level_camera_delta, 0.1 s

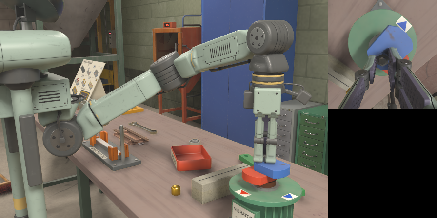R 214 265 693, 0 100 0, -28 0 -96, 18. Base. Camera 469, -1 23 97, 100 2 0

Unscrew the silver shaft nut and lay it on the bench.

R500499499500445500482 B500500500
